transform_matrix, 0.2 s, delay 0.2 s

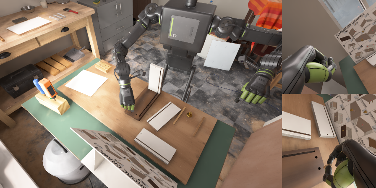R 571 -115 894, 0 -1 -100, 79 61 -1, 0, tips 17 35 106, 19 54 108, 6 45 65, -10 41 58, -22 41 52. L 509 357 1104, 49 -13 -86, -83 23 -51, 0, tips 35 -65 102, 20 -42 64, 5 -40 64, -10 -38 59, -22 -38 55. Base. Camera 1025 149 1594, -61 -27 -74, -42 91 1
right matrix: -0.609 0.793 -0.002 0.571 0.793 0.609 -0.009 -0.115 -0.006 -0.007 -1.000 0.894; gripper: 0.000; thumb: 0.017 0.035 0.106; index: 0.019 0.054 0.108; middle: 0.006 0.045 0.065; ring: -0.010 0.041 0.058; little: -0.022 0.041 0.052
left matrix: -0.268 -0.831 0.487 0.509 -0.963 0.232 -0.135 0.357 -0.001 -0.506 -0.863 1.104; gripper: 0.000; thumb: 0.035 -0.065 0.102; index: 0.020 -0.042 0.064; middle: 0.005 -0.040 0.064; ring: -0.010 -0.038 0.059; little: -0.022 -0.038 0.055
base: 0.000 0.000 0.000

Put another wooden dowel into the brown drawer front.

right matrix: -0.611 0.792 0.003 0.572 0.791 0.611 -0.014 -0.114 -0.013 -0.006 -1.000 0.879; thumb: 0.018 0.038 0.105; index: 0.020 0.050 0.106; little: -0.021 0.040 0.053
left matrix: -0.269 -0.830 0.489 0.508 -0.963 0.233 -0.134 0.356 -0.003 -0.507 -0.862 1.105; index: 0.021 -0.042 0.064; little: -0.021 -0.037 0.055
